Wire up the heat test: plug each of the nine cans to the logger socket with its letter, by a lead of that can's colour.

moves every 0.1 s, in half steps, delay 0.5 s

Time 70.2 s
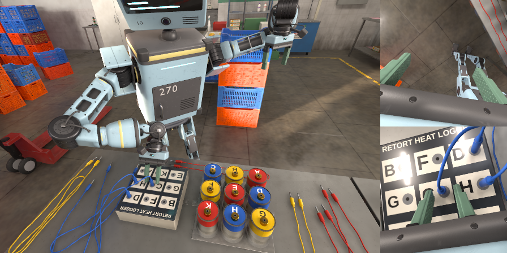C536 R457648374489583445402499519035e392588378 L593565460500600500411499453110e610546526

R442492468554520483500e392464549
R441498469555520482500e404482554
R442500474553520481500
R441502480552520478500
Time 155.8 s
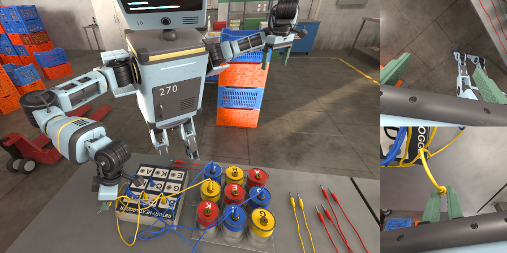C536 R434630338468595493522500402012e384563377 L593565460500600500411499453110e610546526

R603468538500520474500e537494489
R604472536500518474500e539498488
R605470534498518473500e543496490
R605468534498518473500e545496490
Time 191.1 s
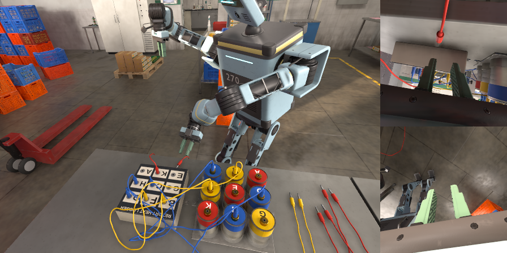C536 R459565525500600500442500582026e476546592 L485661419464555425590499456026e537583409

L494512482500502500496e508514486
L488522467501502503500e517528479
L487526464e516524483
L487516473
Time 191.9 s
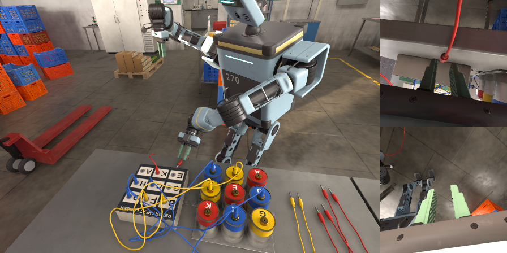C536 R460565525500600500442500582026e476546592 L482667416463555425589500455022e540592408

L500508500
hold
hold
L500504500502500501478
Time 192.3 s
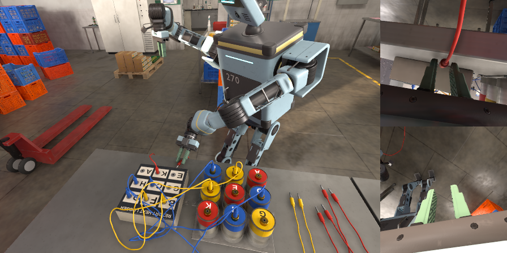C536 R460565525500600500443500582026e476546592 L481670415462555425589500455022e541593409

L501496498
L502468494505498498500
L504432484508492497500
L511410474513484495500
L518402466516478493500
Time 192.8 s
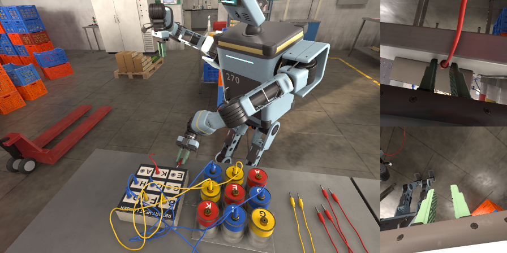C536 R460565525500600500442500582026e476546592 L481670415462554425589500455022e541594409

L520400461518476492500e517432442
L520400461518476492500e520432446
L520400463520476493500e524438452
L520402463519474495500
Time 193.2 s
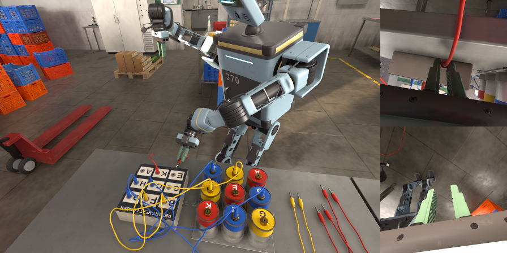C536 R459565525500600500442500582026e476546592 L482661412466558426591500459012e541585401

L522410451526468495500e534440453
L529426439534460497500e542442450
L532440433538456498500e550460447
L532452433539454501500e555482449
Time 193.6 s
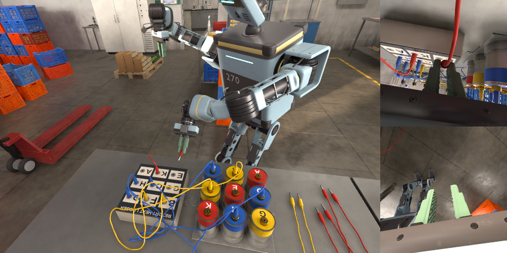C536 R459565525500600500442500582026e476546592 L486639405482569430597500475012e546571389

L532464433539452505500e557496450
L528464432539452510500e561498451
L527470433539454511500e564502455
L525470433537454515500
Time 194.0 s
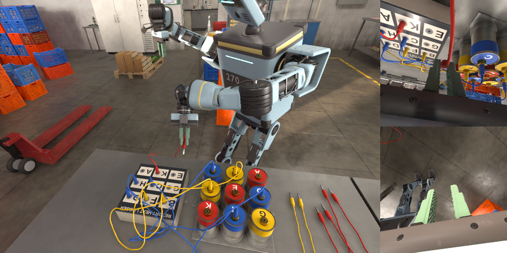C536 R459565525500600500443500582026e476546592 L492621393500583445600501501012e555560379

L524476432535452521500
L522484431532452522500
L520488430531452526500
L519492432530454527500
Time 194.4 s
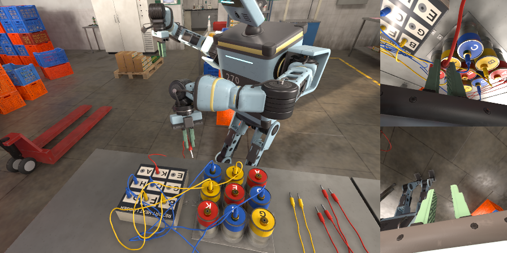C536 R459565525500600500442500582026e476546592 L499613379510596474593500536012e568560368

L518494430526454530500
L517498427523454533500
L516506424521452534500
L516516424518454535500
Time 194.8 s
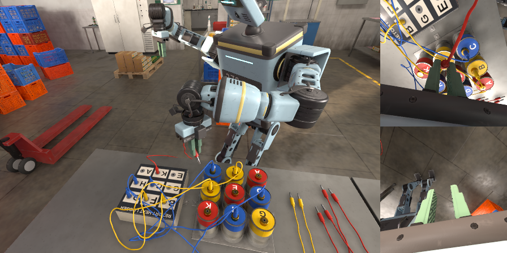C536 R460565525500600500442500582026e476546592 L504608364499600501575500566012e582562361

L513542432512458533500
L511566442508464529500
L508572464505478519500
L504560484
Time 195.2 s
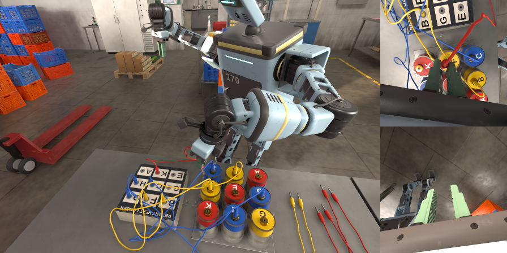C536 R460565525500600500442500582026e476546592 L508607349472595515548500588012e599568356

L499534497499498502500
hold
L500500500
hold
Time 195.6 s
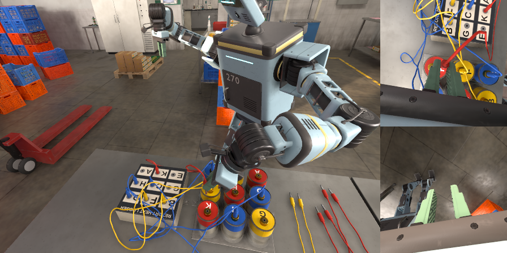C536 R460565525500600500442500582026e476546592 L511617335448585511520500598012e612576356

hold
hold
L500502500
L503508493501500503500
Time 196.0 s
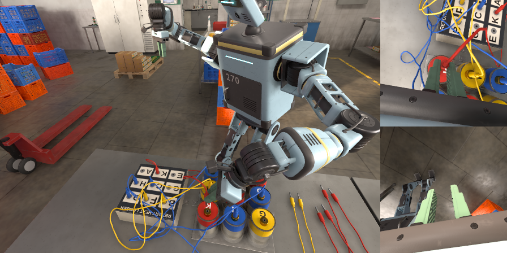C536 R459565525500600500443500582026e476546592 L511623334446583510519500598012e612578356

L506516485
L505520489
L502518496
L500514500
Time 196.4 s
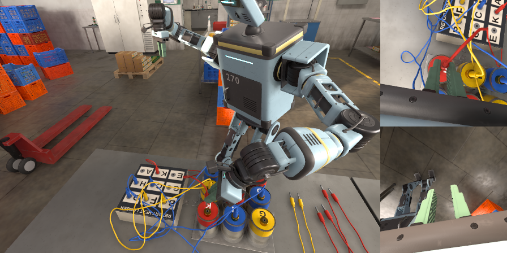C536 R459565525500600500442500582026e476546592 L511623334446584510519500598012e612578356

L500512500
L499512502
L502510501
L500506500
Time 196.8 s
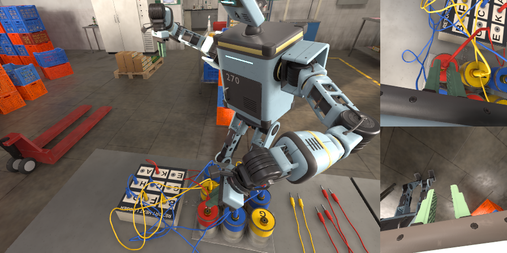C536 R460565525500600500442500582026e476546592 L512627332445583511519500598012e612579356

hold
L500500500
hold
L500500500
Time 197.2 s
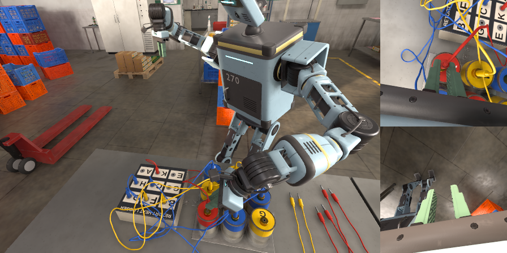C536 R460565525500600500442500582026e476546592 L512629332445583511519500598012e612580357

L500504500
L500508500
L500512500
L500512500
L500510500
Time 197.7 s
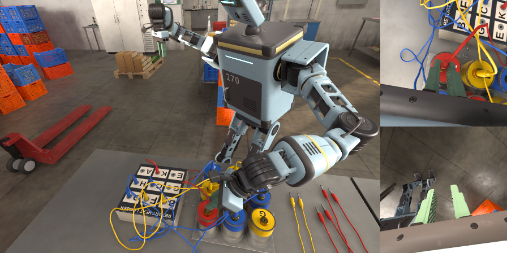C536 R459565525500600500442500582026e476546592 L512630332445583511519500598012e612580357

L500514500
L500518500
L500520500
L500518500
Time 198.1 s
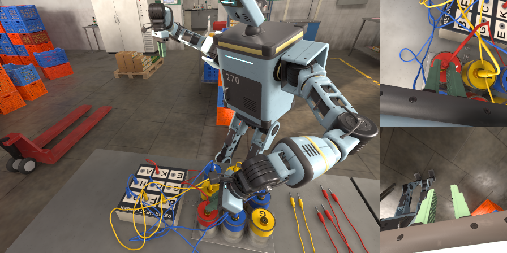C536 R460565525500600500442500582026e476546592 L512631332445583511519500598012e612581357

L500518500
L500522500
L500526500
L501528498
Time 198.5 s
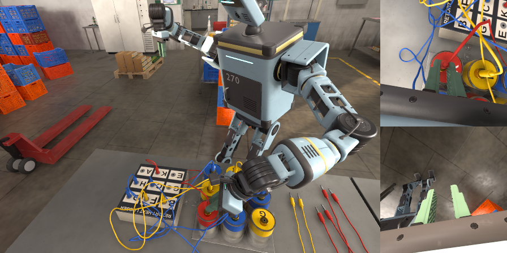C536 R460565525500600500442500582026e476546592 L512633332445583511519500598012e612582357

L501530498
L501534498
R498500495502500501500 L500536500
L502536501
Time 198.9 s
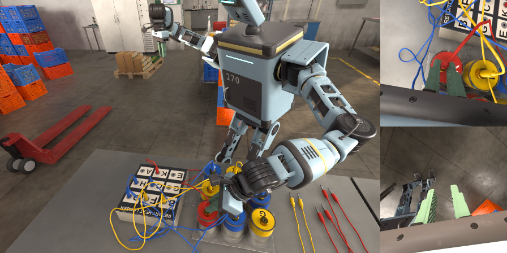C536 R460565525500600500442500582026e476546592 L512634332444582510519500598012e612582357

L502528501
L503526499
L503528499
L502530501502500496500
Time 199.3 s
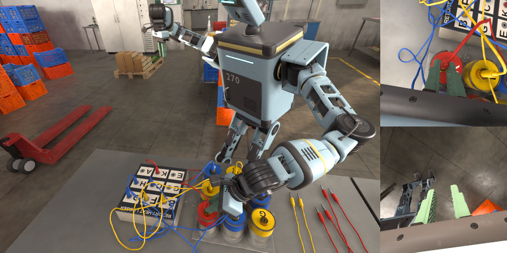C536 R460565525500600500443500582026e476546592 L512636332444582511519500598012e612583357

hold
hold
L503528499
L503520499
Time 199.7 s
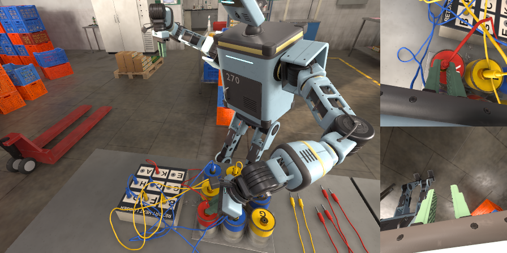C536 R460565525500600500443500582026e476546592 L512636332444582511519500598012e612584357

L503512499
L502510501
L502508501500500496514
R500498500
hold
L500500500500500500500
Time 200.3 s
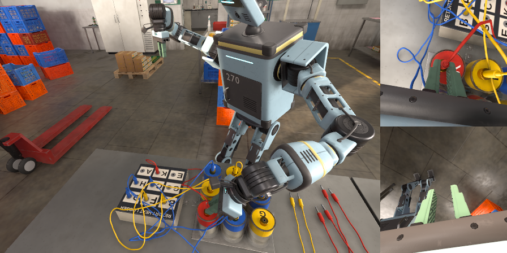C536 R460565525500600500443500582026e476546592 L512636332443582511519500598012e612584357

L504498500
L524474495
L543444490
L549420486
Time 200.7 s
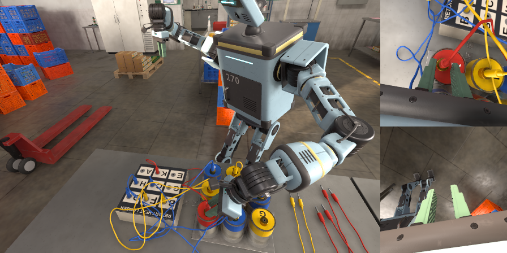C536 R460565525500600500442500582026e476546592 L512637332445583511519500598026e612584357

L548416478
L548430457
L553456435
L560484421e511486500
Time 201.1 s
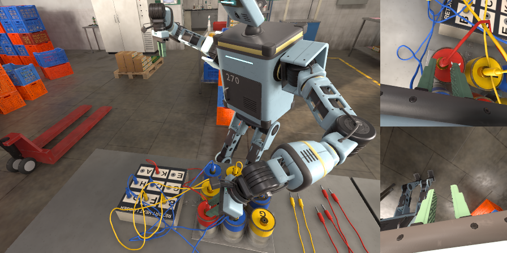C536 R459565525500600500442500582026e476546592 L515633331445583511519500598026e617581357

L566508417501498498500e508490501
L573526422499494493500
L576540430497488486500
L580544442495476474500
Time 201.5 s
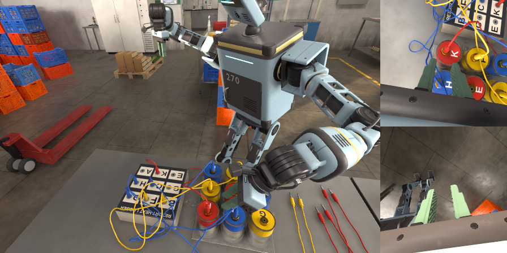C536 R460565525500600500443500582026e476546592 L526617324445583511519500598026e623576356

L584544454495466464500
L585540472498460456500
L583538487501458455500
L579536507506458455500
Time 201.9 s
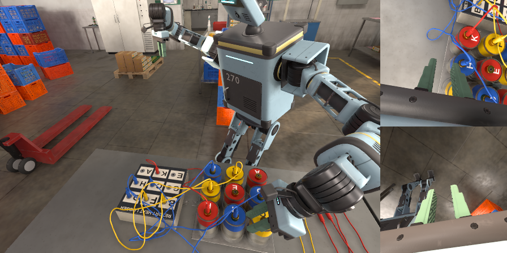C536 R460565525500600500442500582026e476546592 L541619307447585509516499599026e624575357

L578536521509458456500
L574534537511460457500
L569534548516460457500
L561534557519458458500e494502500
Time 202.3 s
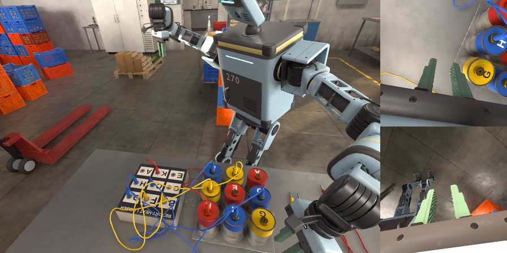C536 R460565525500600500443500582026e476546592 L559628299471596498490500599026e627573357

L553534565522458462500
L547534569525460465500
L546538573529460466500
L541542575531458467500
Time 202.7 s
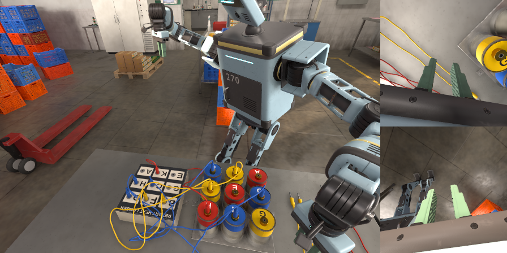C536 R460565525500600500443500582026e476546592 L576635305503600501460501592026e629574357

L535542577534458471500
L530544579535458473500
L528546579536458476500
L524548579539460479500
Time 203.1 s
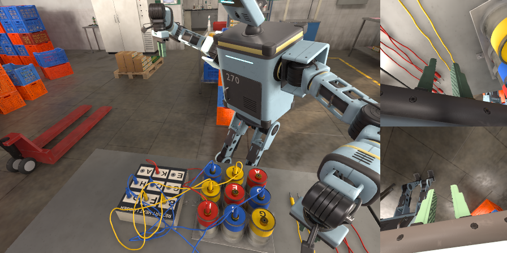C536 R459565525500600500443500582026e476546592 L587643319527594523434501575026e627576357

L519546575539462484500
L514540562531468487500
L510530543523476492500
L505516524512486496500
